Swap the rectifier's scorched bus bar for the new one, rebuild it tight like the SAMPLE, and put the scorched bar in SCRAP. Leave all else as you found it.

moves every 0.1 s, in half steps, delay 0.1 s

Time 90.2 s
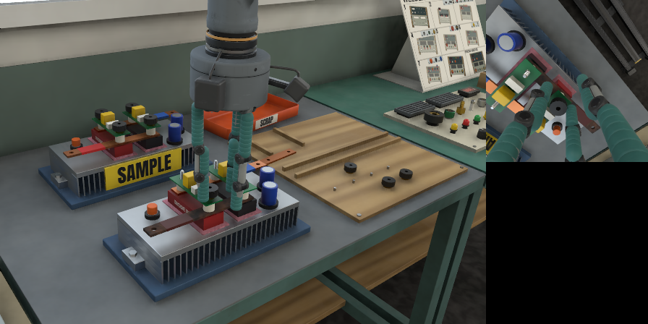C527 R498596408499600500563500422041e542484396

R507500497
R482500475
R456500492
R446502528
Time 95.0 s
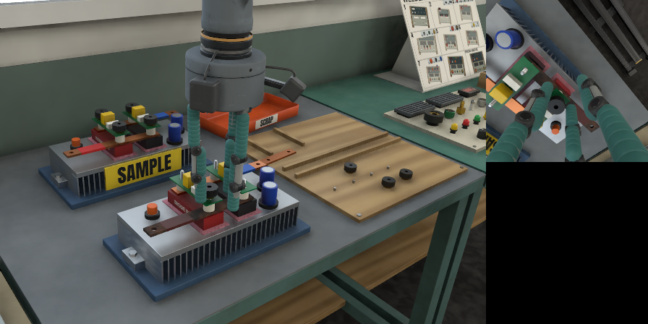C527 R495596409500600500563500422041e540486397

R516500496
R519498477
R531500479
R536500494
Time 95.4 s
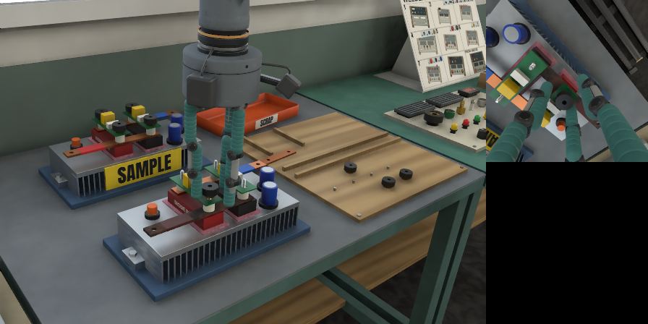C527 R495596410500600500563500422041e540485398

R535500508
R527500515
R500500494
R474500472
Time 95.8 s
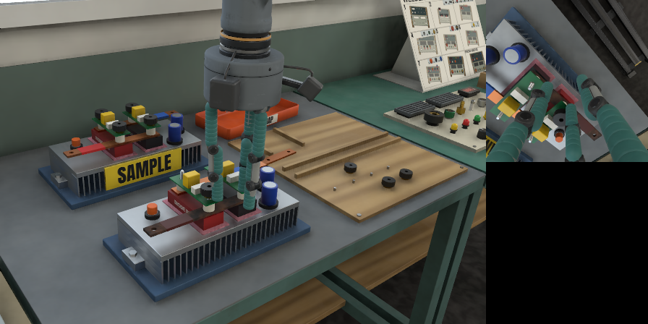C527 R502596410500600500563500422040e544483397

R451500496502510499500
R445502535502518499500
R462502539500514500500
hold
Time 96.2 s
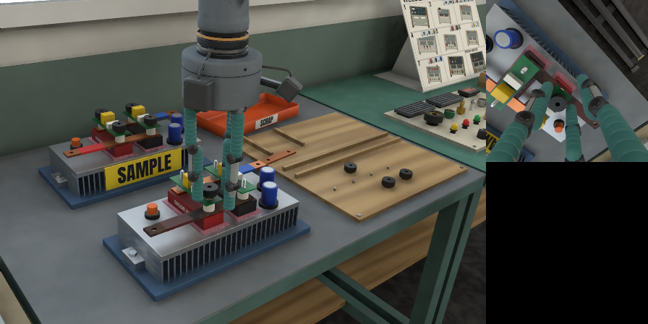C527 R494596410500600501557500418041e539487398

R499498498
hold
R500500500498500501475
hold
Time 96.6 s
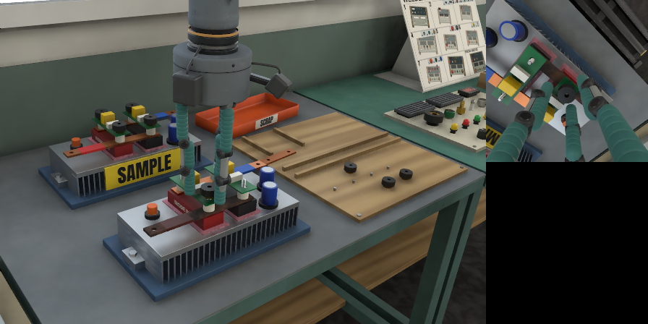C527 R492595412500600500556500417041e538488399

hold
hold
hold
hold
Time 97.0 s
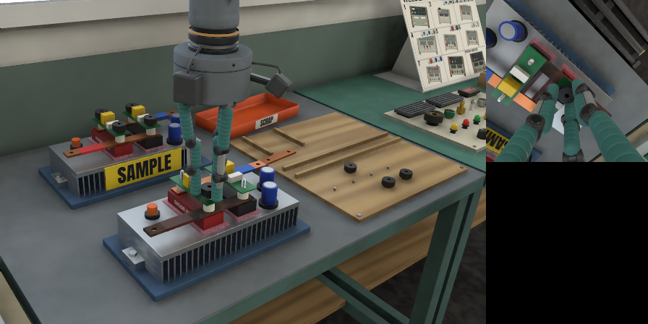C527 R492596412500600499556499417023e538488399

hold
R499500503502500499490
R499500503500498500500
R499498503500486500500
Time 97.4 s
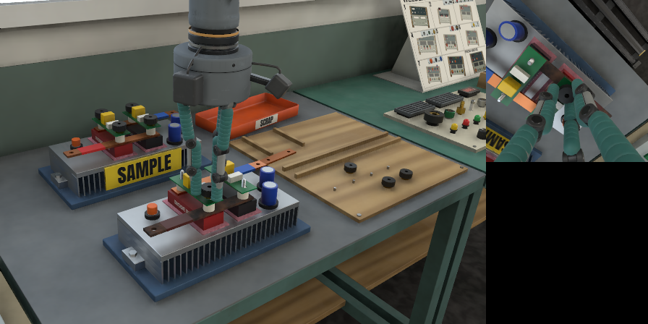C527 R492596412500600500556499417023e538488399

R499496503500476500500
R498494501501474502500
R498492501501480502500
R498490501
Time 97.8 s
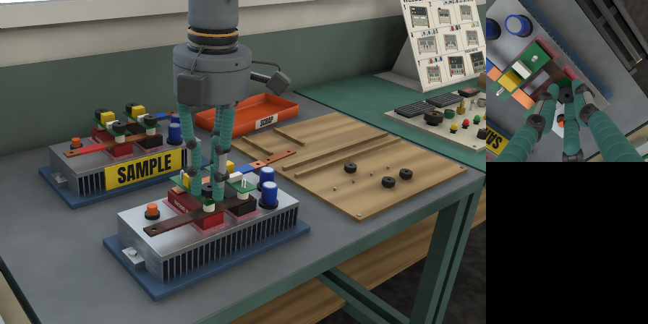C527 R492596412500600500565499424023e538487400

R500490500500496500500
R500482500
R503470501
R520462513
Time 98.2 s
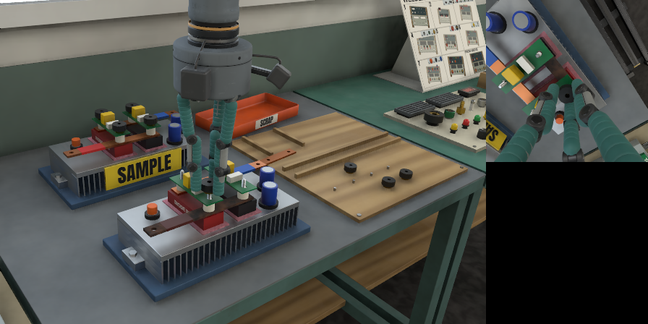C527 R492593412500600500569500428022e539486399

R541462527500502500500
R563476544
R580492556499504498500
R589506562
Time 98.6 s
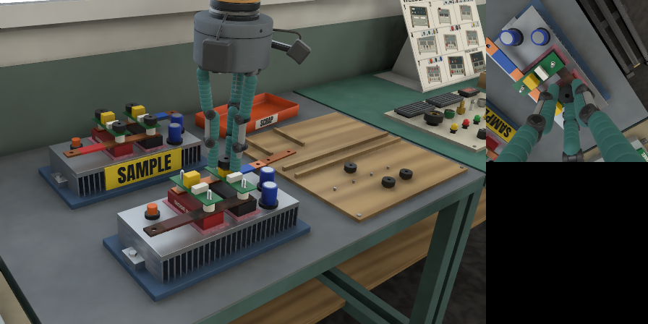C527 R500586418499600500569501427022e547480401

R588512560499502498500
R588516560501504497500
R589520562501504497500
R586524561
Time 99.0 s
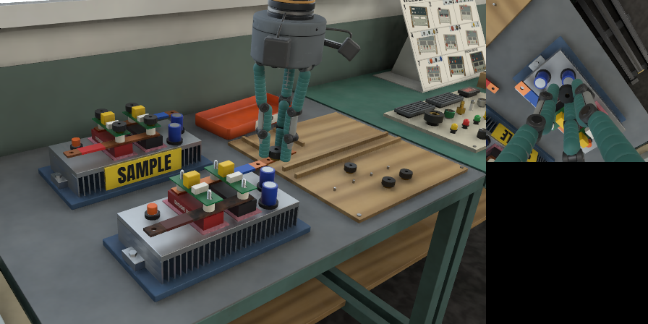C527 R519588431499600500567500426023e557474408

R586526559499502498500
R586530559501504497500e525502542
R583532558502504499500e524506544
R583534558502504499500
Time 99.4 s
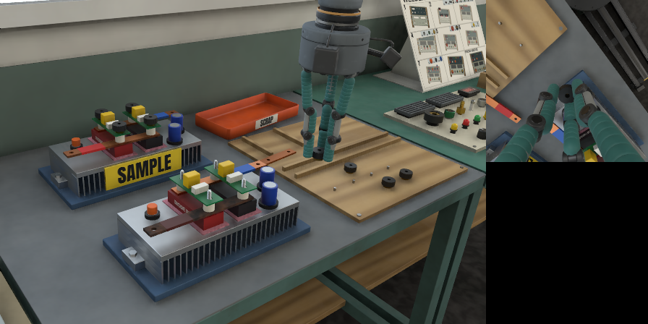C527 R538594443500600499565500424023e564473418

R583538558
R580544556499502498500
R575550554501502497500
R565558545502504499500
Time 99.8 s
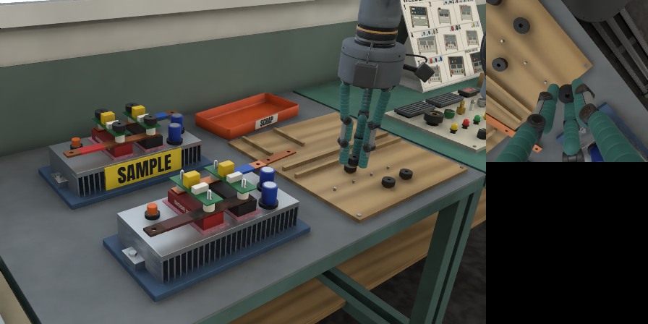C527 R556602455499600499564500423023e569476432

R550564534
R528560517
R509550505e494540528
R500534500e493530509
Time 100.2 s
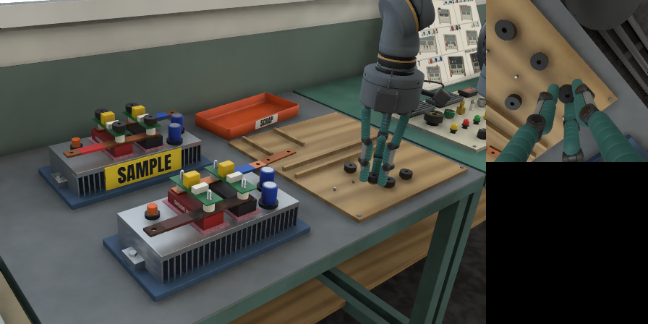C527 R567615463499600499563500422023e572485448

R499520498e495520504
R500510500e497510499
hold
hold
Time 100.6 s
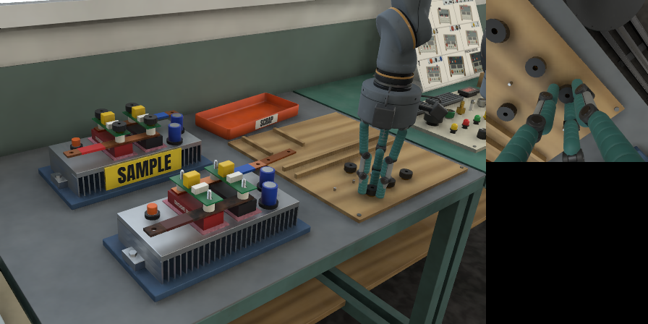C527 R567621463500600500563500422022e571490449

hold
hold
R499500498
hold
R499500498
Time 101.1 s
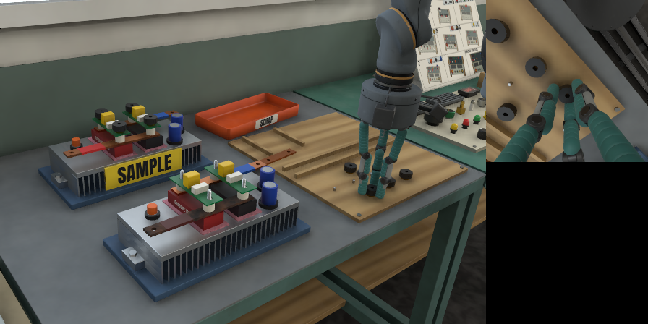C527 R567621462500600500563500422022e571490449

hold
hold
R500500500500500500533
hold
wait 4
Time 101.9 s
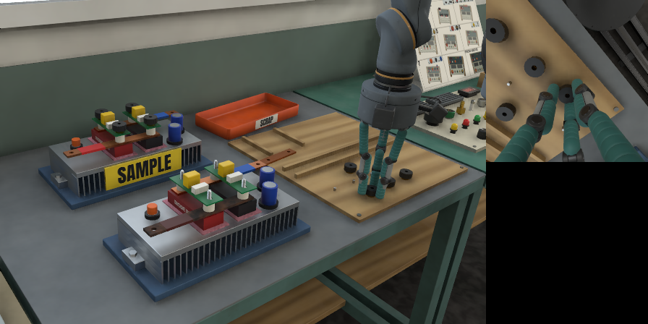C527 R567621462500600500563500422023e571490449

hold
hold
hold
hold
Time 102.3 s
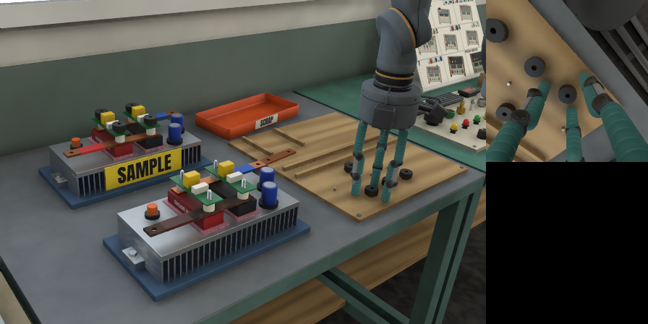C527 R567621462500600500563500422052e571490449

R500496500
R499476498
R497454497
R480438487500504500500
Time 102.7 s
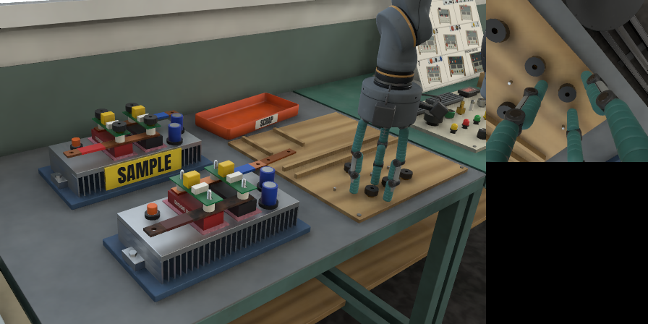C527 R567619462500600500563500422056e571488448

R456434476499508498500
R433438462499512498500
R418446455500516500500
R411454449498516501500
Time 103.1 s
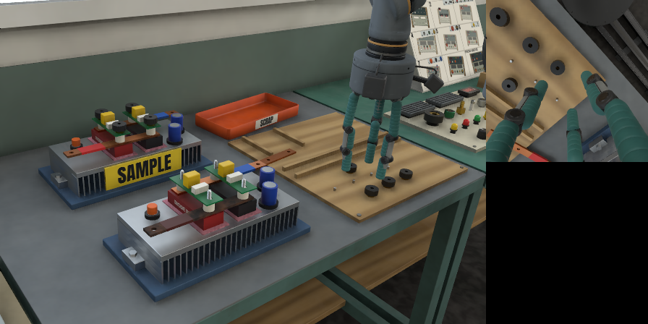C527 R558605458500600500558500419056e569478434

R408460448498516501500
R407464449498516501500
R407468449500516500500
R406470447500518500500
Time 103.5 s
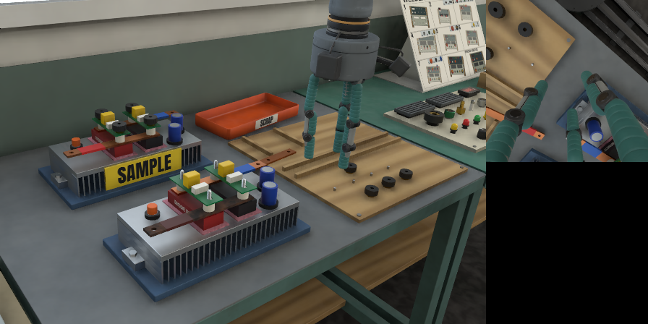C527 R539596447501600500548500412056e563476419

R406474447499518503500
R406476447499516503500
R404478448498516501500
R403482446498518501500
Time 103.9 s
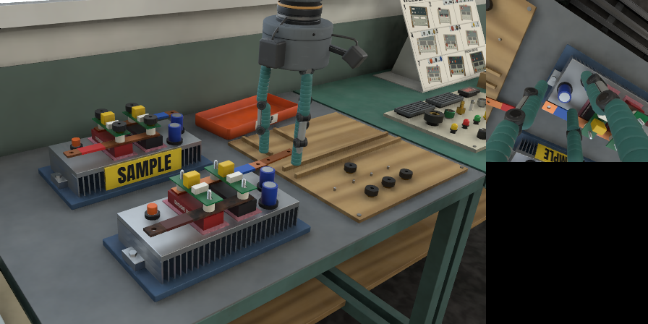C527 R519590436501600500536500407056e555477410

R403488446501518502500
R403494446501516502500
R407502451499516503500
R422520460499514503500
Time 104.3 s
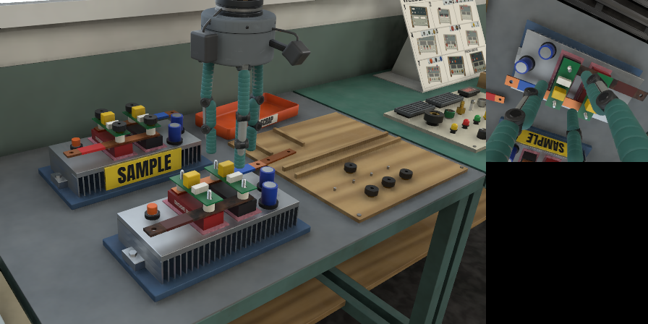C527 R498586424501600500523500403056e544483404

R443536471499510503500
R470548484
R490550497
R500542504
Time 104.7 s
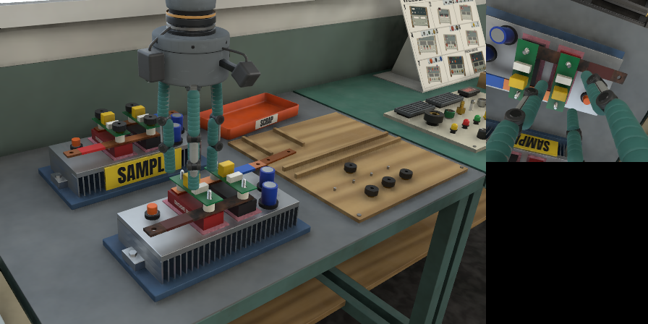C527 R485593417501600500515499401056e534493402

R501528504501500502500
R500514500
R500504500
hold
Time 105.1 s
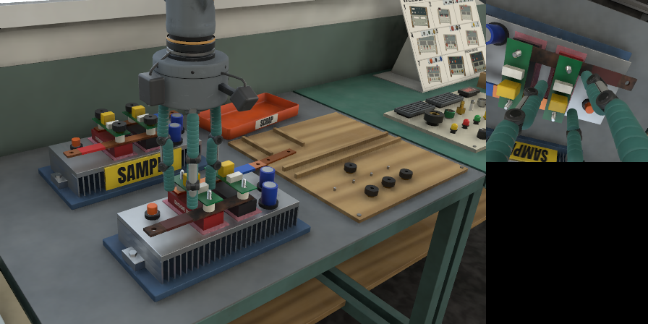C527 R485600418501600500515500401056e532495403

hold
hold
hold
R500500500500500500485
hold
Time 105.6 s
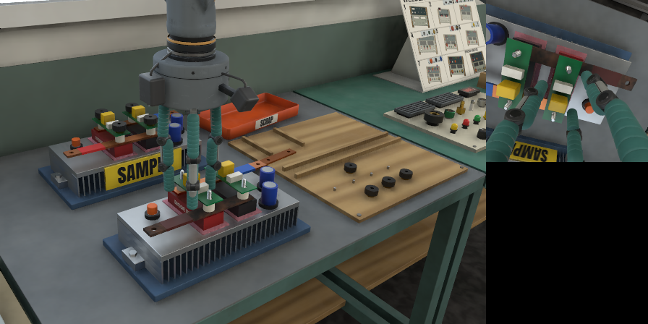C527 R485600418500600500515500401056e533495403

hold
hold
hold
hold
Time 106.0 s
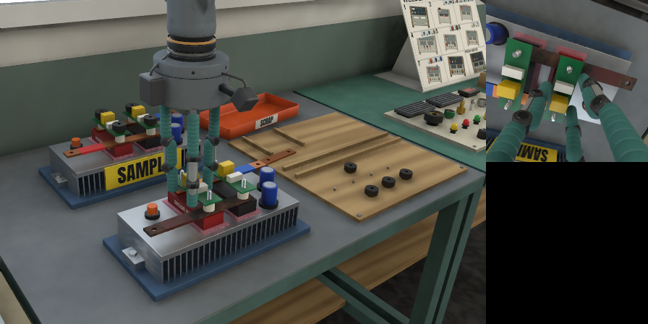C527 R485600418500600500515500401044e533495403

R500494500500500500496
R500482500
R500468500
R500458500
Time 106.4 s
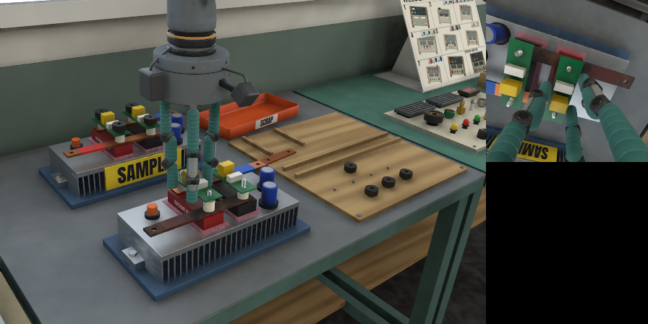C527 R485597418500600500515500401044e533494403

R508454510500502500500
R524456529500506500500
R543468554500508500500
R558482572499512498500
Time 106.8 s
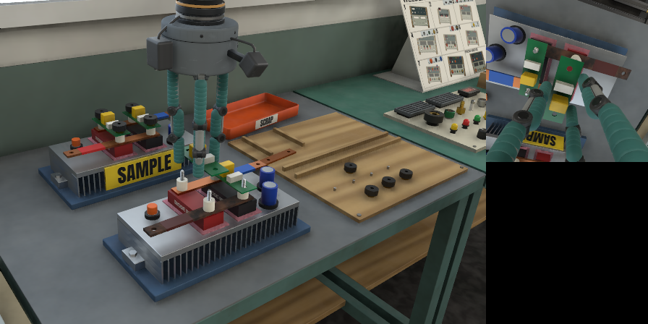C527 R488588422499600500513501401044e538489403

R565496582499514498500
R566504586499514498500
R568508585499514498500
R568512585500514500500
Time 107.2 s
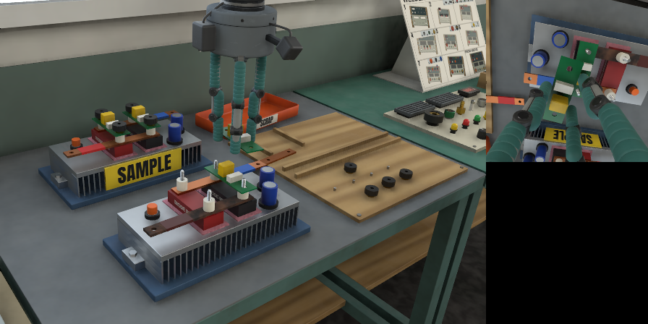C527 R502587439500600499503500400044e545484412

R568514585502514499500
R567516583501514497500
R567518583501514497500
R567522583500514500500
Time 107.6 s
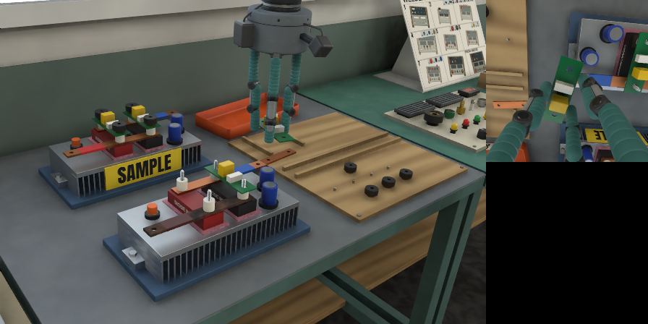C527 R517590457500600500492500400044e552482423

R565522584500514500500
R565524584500514500500
R565526584502514499500
R565526582502514499500
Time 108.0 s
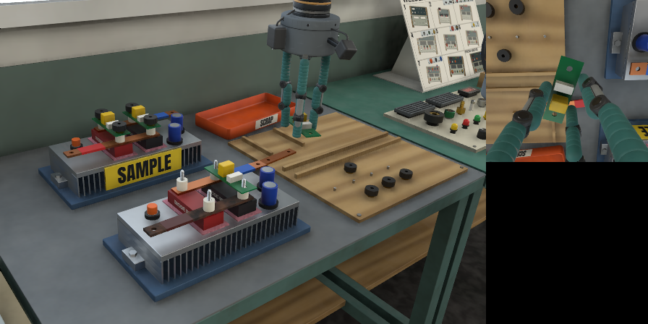C527 R532595475500600499482499402044e558484437

R566530581502514499500
R565532582500514500500
R564536580500512500500
R561542579502512499500
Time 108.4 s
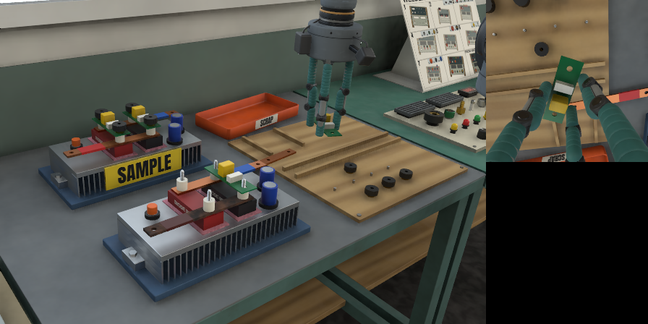C527 R547602493500600499472499404044e564489451

R556548570503512501500
R547556559503510501500
R533556539502506499500
R513548516
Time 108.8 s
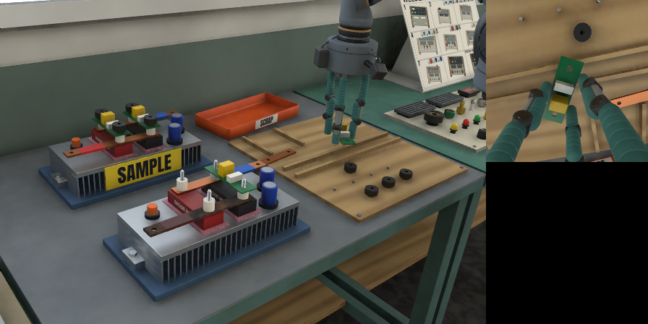C527 R558613507500600499465499406044e570498465

R501536502e495528504
R499524496
R499512498
hold
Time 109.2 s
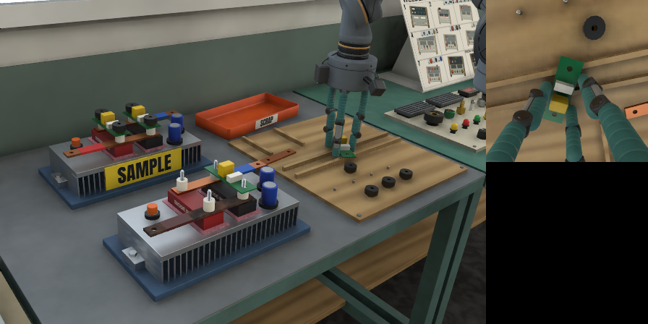C527 R559620507500600500464500407044e570504468

R500502500
hold
hold
R500500500500500500512
hold
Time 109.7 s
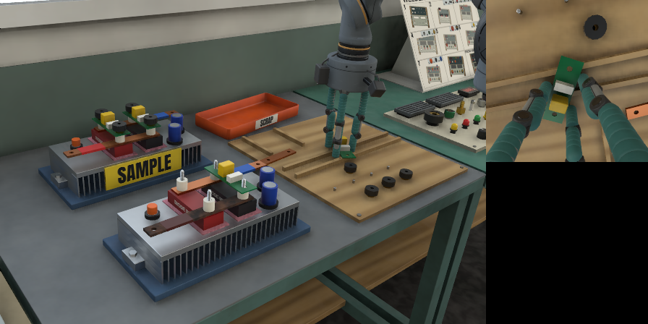C527 R559621508501600500464500407044e570504468

hold
hold
hold
hold
R500484500
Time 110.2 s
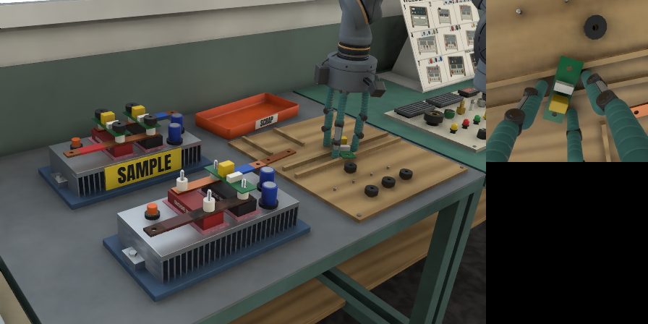C527 R559621508500600500464500407056e570504468

R498454501
R492434490
R480430471500496500500
R463438450500490500500
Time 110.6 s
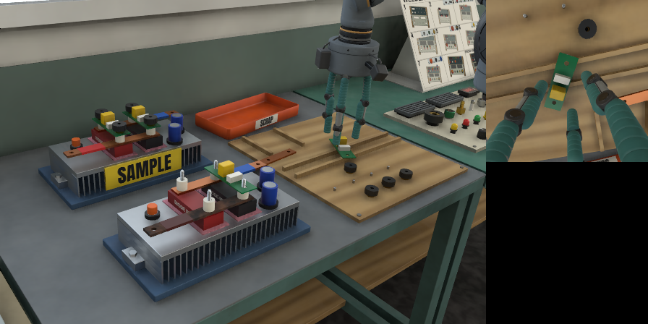C527 R558610506500600500464500407056e571499465

R450448434498488501500
R442456424497486499500
R441462422499486498500
R441466420500484500500
